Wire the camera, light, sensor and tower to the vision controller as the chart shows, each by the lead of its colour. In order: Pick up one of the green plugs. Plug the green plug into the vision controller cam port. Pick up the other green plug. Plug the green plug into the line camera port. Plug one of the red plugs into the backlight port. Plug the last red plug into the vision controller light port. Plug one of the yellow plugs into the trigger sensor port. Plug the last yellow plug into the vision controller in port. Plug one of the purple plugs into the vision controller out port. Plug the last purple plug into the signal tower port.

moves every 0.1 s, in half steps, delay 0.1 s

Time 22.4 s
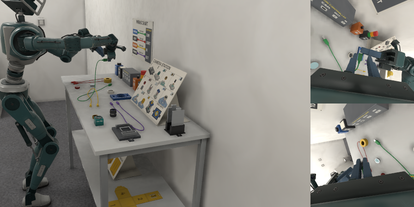C519 R424595744480571568528571435007e391555647 L415586749570561463527429435029e333600806

L506516489
L510532480
L510536475
L511528477
L507520481
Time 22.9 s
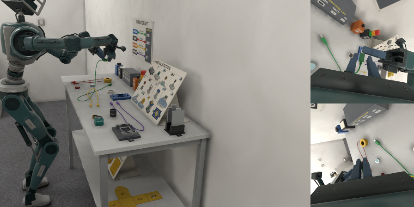C519 R424595744480571568528570435007e391555647 L417592745570561463528429435029e332602804

L505512487
hold
L501504497
hold
L500500500500500500471
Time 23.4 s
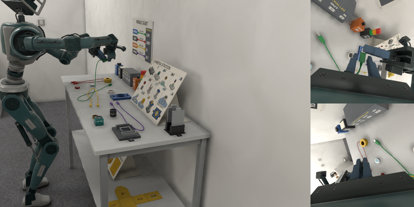C519 R424595744480571568528570435007e391555647 L418594742570561463527429435029e332603802

hold
hold
hold
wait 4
R500500500500500500517
hold
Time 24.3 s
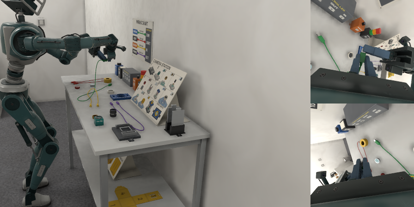C519 R424595744480571568528570435007e391555647 L418594742570561463527429435015e332603802

hold
hold
hold
hold
R502490490
R506474475
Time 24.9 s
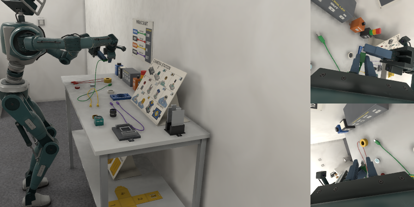C519 R424595744480571568528570435024e391555647 L418594742570561463527429435015e332603802

R510464456497500499500e487480473
R509462438492500497500e485474467
R504474432483500492500e481474465 L505508511506500504500
R495492432475500490500e479476465 L513520533517500512500
R490506436473500489500e481480469 L524534557528500518500
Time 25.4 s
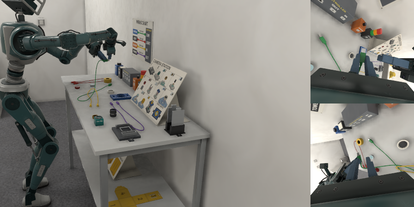C519 R426587730483577562530564429024e387550640 L419595744569564465529432433015e332603802

R492508444475500490500e484482475 L533542575539502522500
R493508452479500492500 L535544585546502523500
R495506460481500493500 L538538590550500521500
R496504469487500495500 L536530587548500517500
R496502478489500496500 L533526580544500515500
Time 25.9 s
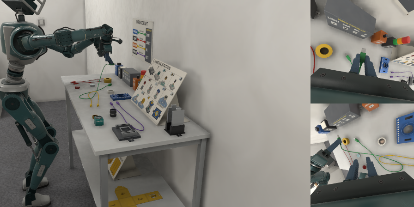C519 R424589717490589545535546418024e383546633 L428606765554584494538469413015e338590805

R498502486 L529528566536500512500
L522532552528500509500
L516532539522500505500
L512526525516500501500
L507516514509500500500
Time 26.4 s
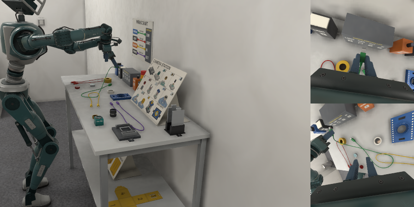C519 R424589714491590542535543417024e383546632 L434614780547587518539497408015e342583803

hold
hold
hold
L505526502
L510552507
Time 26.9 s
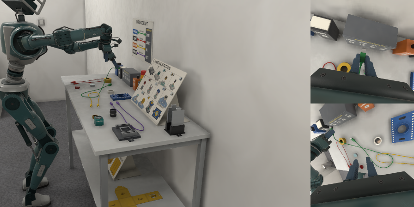C519 R424589714491590542535543417024e383546632 L434615781547586520539500408015e342583802

L511568508
L512568507
L514558507502500499500
L514544507
L515526508
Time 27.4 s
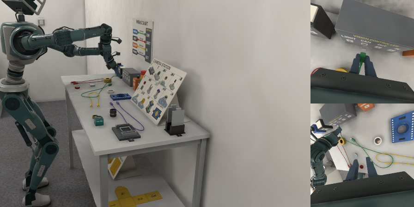C519 R424589714491590542535543417024e383546632 L438632783547586520539500408015e342588798

L515512508
L511502504
hold
hold
hold
L503500501
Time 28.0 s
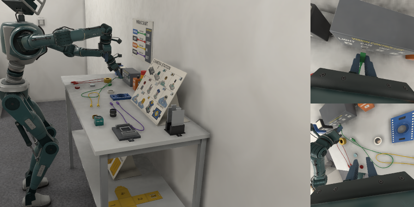C519 R424589714491590542535543417024e383546632 L440634784547586520539500408015e343588795

L505500502
L510498502
L511498504
L511500504
L509500505
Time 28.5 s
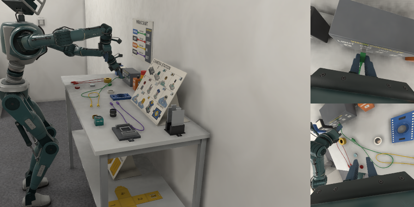C519 R424589714491590542535543417024e383546632 L442634785547586520539500408015e344586794

L511500506
L514500507
L511500506
L514500507
L518500509
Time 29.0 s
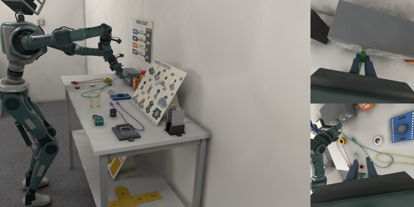C519 R423589714491590542535543417024e383546632 L443634786546587520539500408015e345584791

L519500509
L514500507
hold
hold
L509500505
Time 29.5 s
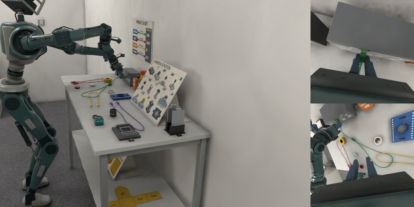C519 R423589714492590542535543417024e382546632 L444634786545587520539501408015e346582788

L504500503
L501500502
L500500500
L500500500
hold
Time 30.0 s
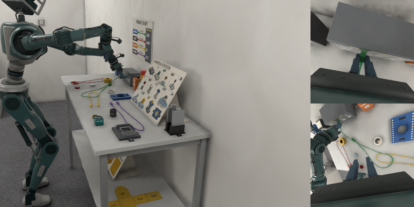C519 R424589714491590542535543417024e383546632 L444634786546586520539500408015e345584791

hold
L500500500499500498511
hold
hold
hold
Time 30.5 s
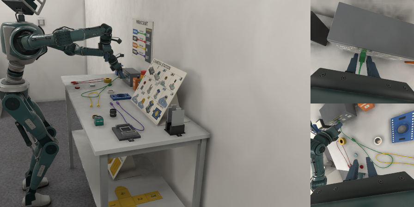C519 R424589714491590542535543417024e383546632 L444634786547586520539500408026e345584791

R498508510497496499495 L495486498
R498520528493488499500 L487462495e496494529
R496536548489480496500 L479436497497500499500e493490545
R493546565487476495500 L468418497493500499500
R492554577484472494500 L454410502483500497500
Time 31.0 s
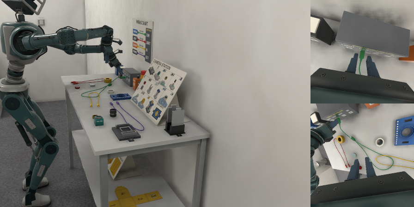C519 R423594721489593536545537419019e386545638 L441624785548586519539498408026e344583797

R493560585483468492500 L435410508471500494500
R494560591482464491500e528506613 L417422517460500490500
R494556596483462488500e522508622 L401440520451500485500
R494544600483462488500e510506630 L397450520450498484500
R493536603482462486500 L405446518455498484500
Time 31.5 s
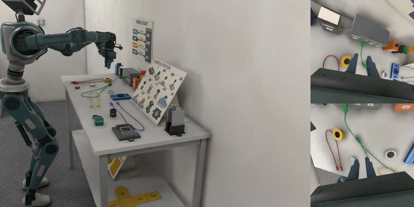C519 R421609745487598517571521433019e394547666 L420604788556582492538465414026e331590819

R496534599486462484500 L419442516461500483500
R497542588489466485500 L432442514466502485500
R499548569491474486500 L443452511472500487500e445514533
R500554553493480490500 L455460508477500489500e455510526
R503552539497486493500 L464468508482500491500e466510516
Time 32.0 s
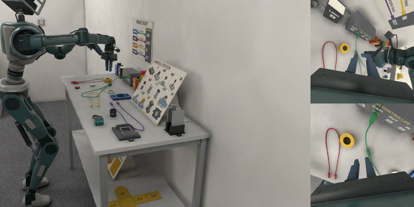C519 R420620768496600503589505456019e391553698 L401590791567567469531436430026e311599832

R500548529497490495500 L474476506489500494500
R500538520497492495500 L484486503492500497500
R501528515498494496500 L494494501
R501516511
hold
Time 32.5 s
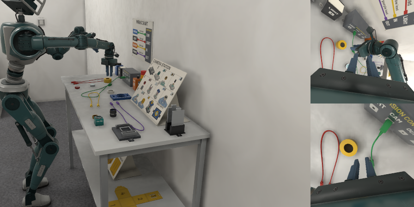C519 R420631774499600500593500463019e386560709 L396586792570561463528429435026e306601834

hold
hold
R502512499
R503524496
R503534496
R505534496
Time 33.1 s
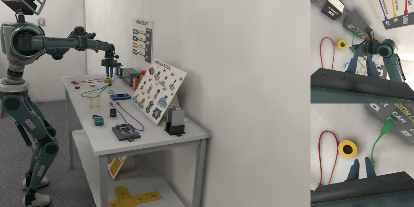C519 R420634774500600500593500463019e386562710 L397586792570561463528429435026e306601834

R503534496
R507528497
R511522495
R516514492
R516510492
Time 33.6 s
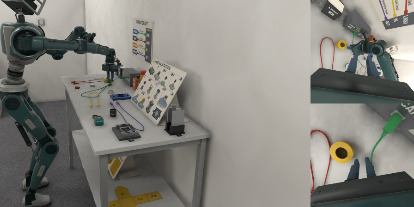C519 R422641773500600500593500463019e384568711 L397586792570561463528429435026e306601834

R519506493
R517504494
R514502491
R507502488
R500504487e510488480
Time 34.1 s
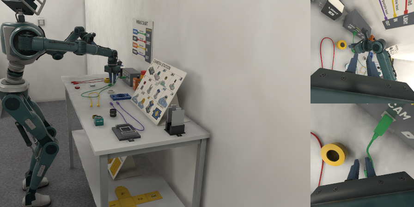C519 R426643771499600500593501463019e383570712 L397586792570561463528429435026e306601834

R495504485
R495504485
R496502486 L500500500
R496502491
R497500495
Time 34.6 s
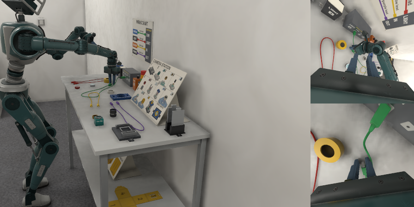C519 R426644767500600500593500463019e387568707 L397586792570561463528429435026e306601834

hold
hold
R500500500500500500481
hold
hold
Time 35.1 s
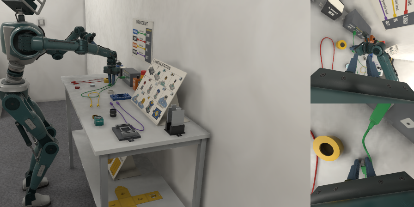C519 R425644766500600500593500463014e387567706 L397586792570561463528429435026e306601834

hold
hold
hold
R500476500 L500500500500500500503
R497448499501502502500 L501500497
R495420498503506505500 L509500476
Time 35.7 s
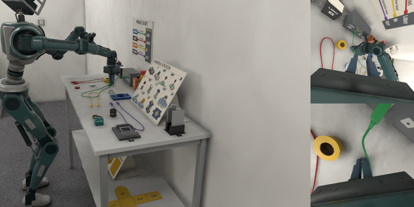C519 R425643766500600500593500463007e387566705 L397586792570561463528429435027e306601834

R491408500506512513500 L520500453
R488400497509522520500 L527500439
R481404498515530526500e512458468 L529500434
R478432499519534531500 L525500440
R478464499522538534500 L519498451
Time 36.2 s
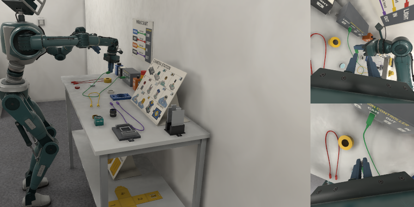C519 R423619766487599508585515449007e391555698 L402586780570562463528429435029e314601828

R478480501527540534500 L514500465
R481476502528540531500 L510500475
R483460501528536527500 L507500486
R486446502527534520500
R487444501526530517500e505492436
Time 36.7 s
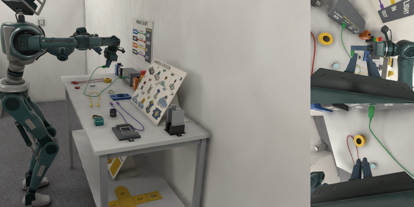C519 R417610766469587538555549432007e395557682 L405586772570562464528430435029e320601824

R489450501523524516500
R492460502519520513500
R494466501515518508500
R496476500511514506500
R498482501509508505500
